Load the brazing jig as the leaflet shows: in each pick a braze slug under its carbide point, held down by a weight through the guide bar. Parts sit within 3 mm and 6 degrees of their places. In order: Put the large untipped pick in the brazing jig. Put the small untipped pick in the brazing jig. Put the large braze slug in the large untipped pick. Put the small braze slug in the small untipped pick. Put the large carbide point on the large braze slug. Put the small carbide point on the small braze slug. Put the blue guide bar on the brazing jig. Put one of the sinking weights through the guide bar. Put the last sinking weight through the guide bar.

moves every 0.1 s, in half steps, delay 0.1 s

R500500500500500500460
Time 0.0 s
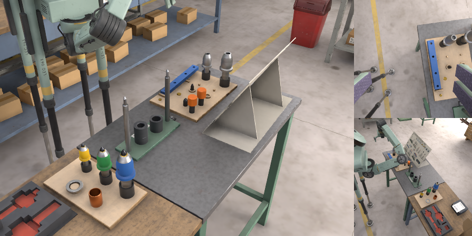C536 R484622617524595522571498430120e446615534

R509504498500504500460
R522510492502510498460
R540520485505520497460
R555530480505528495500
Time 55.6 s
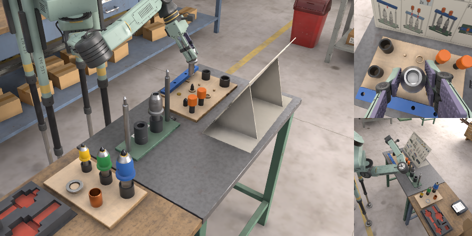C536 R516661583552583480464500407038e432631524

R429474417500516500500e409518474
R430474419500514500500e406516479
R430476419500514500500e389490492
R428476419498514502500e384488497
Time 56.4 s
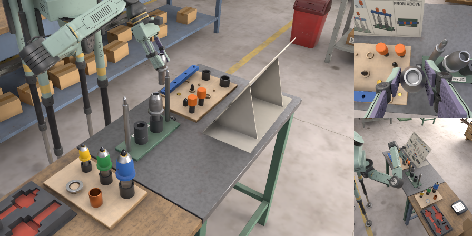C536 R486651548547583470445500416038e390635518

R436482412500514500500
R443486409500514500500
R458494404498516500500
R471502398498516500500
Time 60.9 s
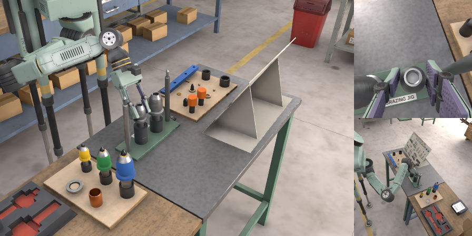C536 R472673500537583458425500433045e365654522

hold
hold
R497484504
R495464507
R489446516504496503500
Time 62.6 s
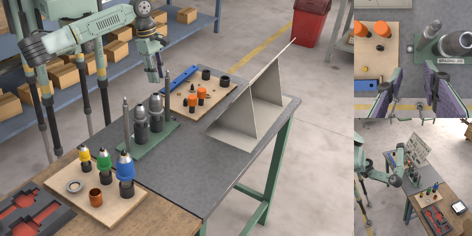C536 R486665545521597485443499418034e393629519

R548552577511488514500e592512498
R546556574509488514500
R547558572509486514500
R544556564509486514500
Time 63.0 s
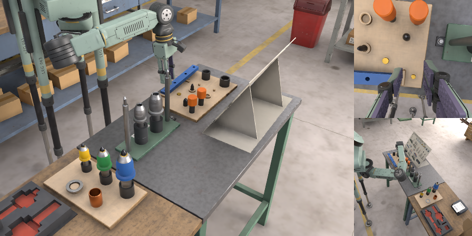C536 R496677562510599494452499412034e414630519

R540554557508488512500
R529542540504492509500
R517528526503494505500
R508514512
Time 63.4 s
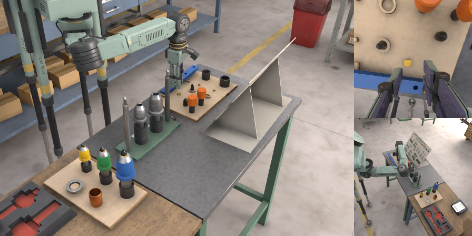C536 R504688574501600499459499409034e430634523

R502506502502500500500
R500500500
hold
R500500500
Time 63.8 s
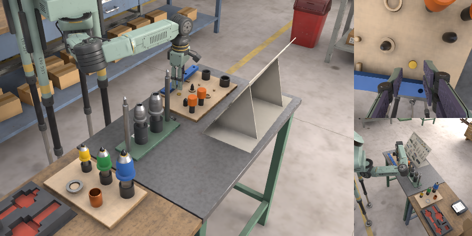C536 R505690576500600500460500408034e432635523

R500512500
R498526500
R498536502
R500540500
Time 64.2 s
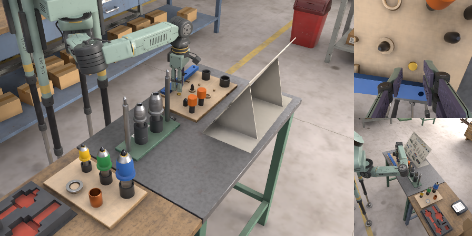C536 R505693576500600500460500408034e432636523

R500532500
R500522500
R500510500
R500504500
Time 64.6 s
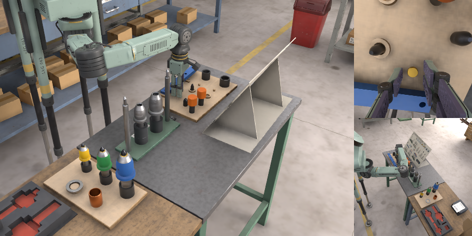C536 R505699576500600500460500408034e432639522

hold
R500500500500500500466
hold
hold
hold
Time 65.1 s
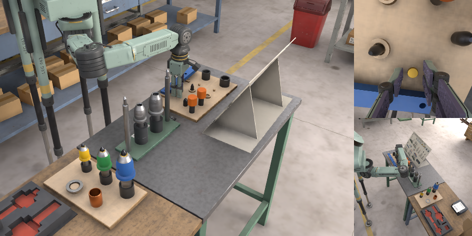C536 R505700576500600500460500408030e432640522

hold
hold
hold
hold
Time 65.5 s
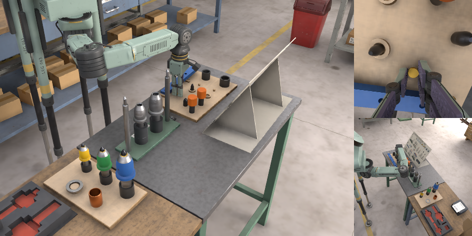C536 R505700576500600500460500408016e432640522

hold
hold
R500482500
R497460493
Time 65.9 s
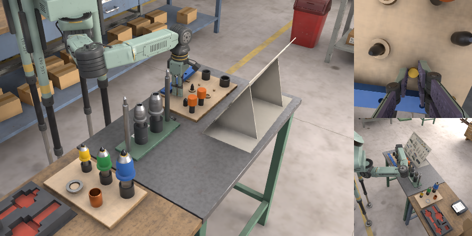C536 R505700576500600500460500408016e432640522

R493436474500504500500e480478498
R485424452500506500500e462472495
R474420438500506500500e447472491
R461418431500506500500e436472491
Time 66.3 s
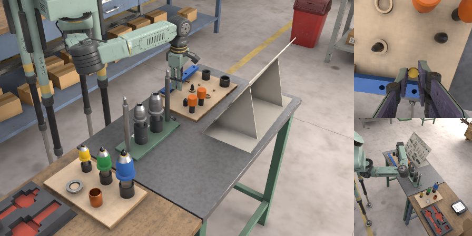C536 R503688571500600500458500409016e428635521

R450420435500506502500e432474493
R443426438500506502500
R439430437500506502500
R436434430500506502500
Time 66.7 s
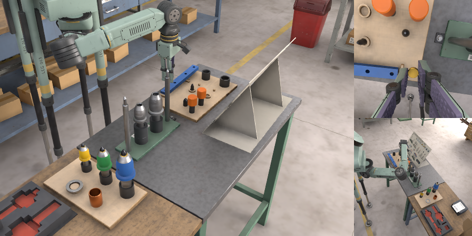C536 R494671557501600500454501411016e413629520

R447448420500506502500
R459462408500508502500e439472510
R478478396500508502500e457474512
R495490393498506502500
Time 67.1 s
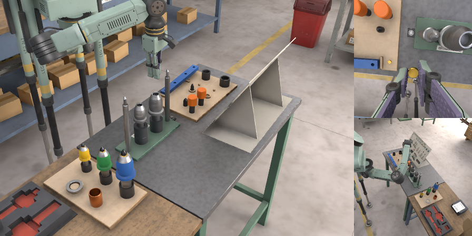C536 R482659540500600501450501413016e398625520

R510502408498504500500
R514508427498504500500
R513514456
R508516481
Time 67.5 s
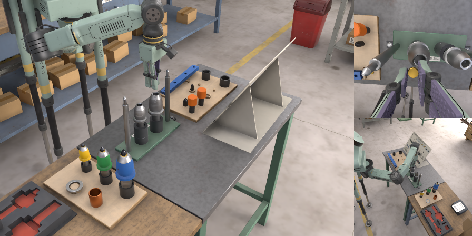C536 R483658520499600501447501415016e397625520

R503512495
hold
hold
R502500500
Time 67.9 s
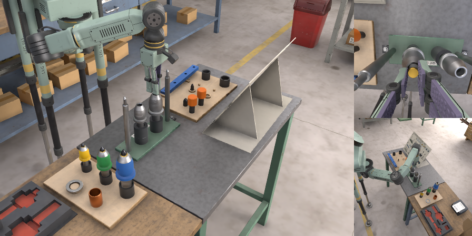C536 R484660517500600500446500416016e398626520

R502502500
R500506500
R498508500
R500508498
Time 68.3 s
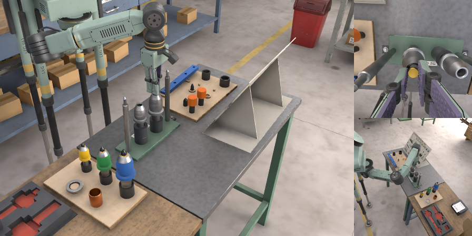C536 R484661517500600500446500416016e398626520

R500508498
hold
hold
hold
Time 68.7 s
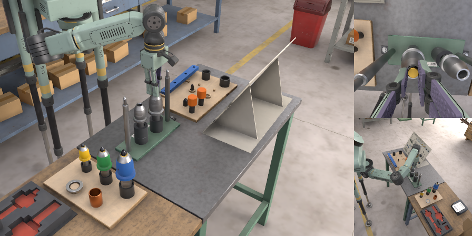C536 R484662517500600500446500416016e398627520

R500500500500500500510
R500500500500500500509
hold
hold
hold
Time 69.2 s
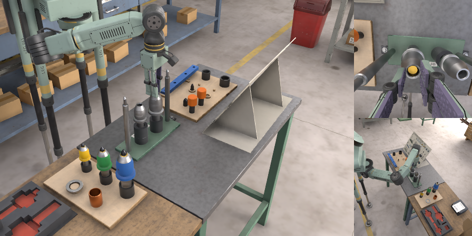C536 R484662517500600500446500416025e397627520

hold
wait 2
R500492502
R498484508500496500500
R498482522500488500500
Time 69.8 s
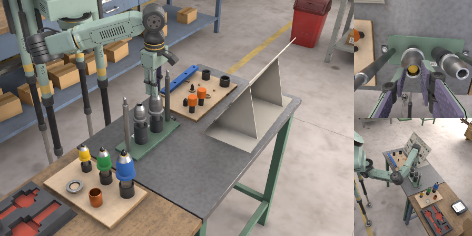C536 R484661517500600500446500416025e397627520

R495486538500480500500
R491490555500472500500
R488492569500466500500
R492498574502462500500
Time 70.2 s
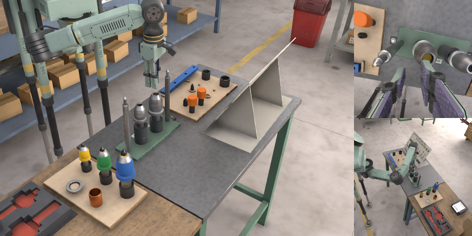C536 R482658527500600500461500408025e397626520

R495504576502460500504
R497514575500462500500e505490503
R502524570500462500500e505484505
R508538563502462500500
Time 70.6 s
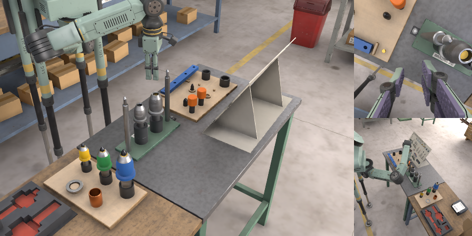C536 R481660543500600499489499401029e397625520

R514550554502462500500
R515560546502462500500
R516560544500462500500
R514560544500462500500
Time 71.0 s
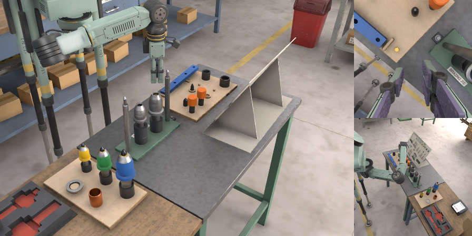C536 R484671554500600500517500401029e402628519

R510560543500462500500
R506560540502462500500
R504556533502466500500
R502546521500474498500
